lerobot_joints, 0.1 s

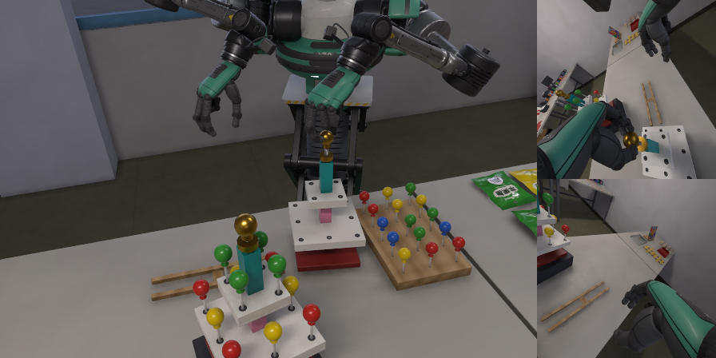R joints 132 44 -118 112 77 -88 111, 507 -189 323, 6 6 -100, 70 -71 0, 45, tips 15 17 125, 23 77 125, 7 77 125, -10 41 66, -22 39 59. L joints 80 31 -56 96 72 -83 10, 529 40 329, -2 4 -100, -69 72 4, 22, tips 15 -25 124, 24 -61 126, 6 -63 125, -10 -43 56, -22 -42 51. Torso joints 291. Base. Camera 1322 111 754, -80 -20 -56, -21 98 -6
{"right_j1.pos": 131.6, "right_j2.pos": 43.7, "right_j3.pos": -117.9, "right_j4.pos": 112.1, "right_j5.pos": 77.2, "right_j6.pos": -87.6, "right_j7.pos": 111.1, "right_grip.pos": 47, "right_thumb_x.pos": 14.9, "right_thumb_y.pos": 16.9, "right_thumb_z.pos": 124.5, "right_index_x.pos": 23.3, "right_index_y.pos": 76.8, "right_index_z.pos": 125.4, "right_middle_x.pos": 6.7, "right_middle_y.pos": 77.3, "right_middle_z.pos": 125.0, "right_ring_x.pos": -10.1, "right_ring_y.pos": 40.6, "right_ring_z.pos": 65.6, "right_little_x.pos": -21.7, "right_little_y.pos": 39.3, "right_little_z.pos": 59.4, "left_j1.pos": 80.1, "left_j2.pos": 31.3, "left_j3.pos": -55.5, "left_j4.pos": 95.7, "left_j5.pos": 72.0, "left_j6.pos": -83.4, "left_j7.pos": 10.2, "left_grip.pos": 23, "left_thumb_x.pos": 15.5, "left_thumb_y.pos": -25.1, "left_thumb_z.pos": 124.2, "left_index_x.pos": 23.9, "left_index_y.pos": -61.1, "left_index_z.pos": 125.6, "left_middle_x.pos": 6.5, "left_middle_y.pos": -62.9, "left_middle_z.pos": 125.1, "left_ring_x.pos": -10.3, "left_ring_y.pos": -43.2, "left_ring_z.pos": 56.0, "left_little_x.pos": -22.1, "left_little_y.pos": -42.0, "left_little_z.pos": 51.1, "t1.pos": 291.0, "forward.pos": 0.0, "left.pos": 0.0, "turn_left.pos": 0.0}

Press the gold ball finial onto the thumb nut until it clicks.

{"right_j1.pos": 131.6, "right_j2.pos": 43.7, "right_j3.pos": -117.9, "right_j4.pos": 112.2, "right_j5.pos": 77.2, "right_j6.pos": -87.6, "right_j7.pos": 111.1, "right_grip.pos": 47, "right_thumb_x.pos": 14.8, "right_thumb_y.pos": 16.7, "right_thumb_z.pos": 124.5, "right_index_x.pos": 23.6, "right_index_y.pos": 76.4, "right_index_z.pos": 125.6, "right_middle_x.pos": 6.7, "right_middle_y.pos": 77.3, "right_middle_z.pos": 124.9, "right_ring_x.pos": -10.2, "right_ring_y.pos": 40.5, "right_ring_z.pos": 65.4, "right_little_x.pos": -21.2, "right_little_y.pos": 39.3, "right_little_z.pos": 59.1, "left_j1.pos": 79.0, "left_j2.pos": 31.7, "left_j3.pos": -55.9, "left_j4.pos": 96.3, "left_j5.pos": 71.2, "left_j6.pos": -82.7, "left_j7.pos": 10.5, "left_grip.pos": 7, "left_thumb_x.pos": 16.9, "left_thumb_y.pos": -40.7, "left_thumb_z.pos": 120.3, "left_index_x.pos": 22.3, "left_index_y.pos": -52.3, "left_index_z.pos": 122.8, "left_middle_x.pos": 6.0, "left_middle_y.pos": -56.1, "left_middle_z.pos": 122.3, "left_ring_x.pos": -10.7, "left_ring_y.pos": -42.7, "left_ring_z.pos": 55.6, "left_little_x.pos": -21.7, "left_little_y.pos": -41.9, "left_little_z.pos": 51.1, "t1.pos": 291.0, "forward.pos": 0.0, "left.pos": -0.1, "turn_left.pos": 0.0}
